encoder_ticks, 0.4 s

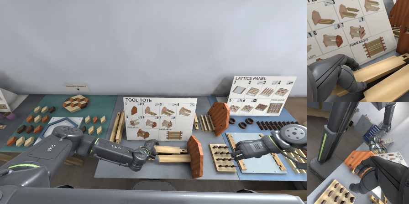R joints 77 102 -109 116 119 -60 -98, 254 -381 205, -3 -2 -100, -7 100 -2, 30, tips 12 18 105, 20 60 105, 5 60 105, -8 34 55, -18 33 50. L joints 47 28 -115 107 -15 -58 132, 333 -18 41, -2 -44 -90, -100 3 0, 32, tips 13 -17 104, 20 -61 105, 5 -61 105, -8 -33 49, -17 -32 45. Torso joints 925. Base. Camera 129 -1 739, 63 1 -78, 2 -100 0
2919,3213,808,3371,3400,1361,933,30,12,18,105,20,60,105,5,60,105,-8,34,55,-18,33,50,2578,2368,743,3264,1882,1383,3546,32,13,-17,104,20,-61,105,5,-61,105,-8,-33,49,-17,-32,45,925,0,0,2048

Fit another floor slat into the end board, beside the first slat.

2919,3213,808,3370,3401,1361,933,30,13,18,104,20,60,105,5,61,105,-8,34,55,-18,33,50,2573,2364,743,3250,1878,1389,3550,17,16,-48,93,18,-44,101,4,-46,100,-8,-33,49,-17,-32,46,925,0,0,2048
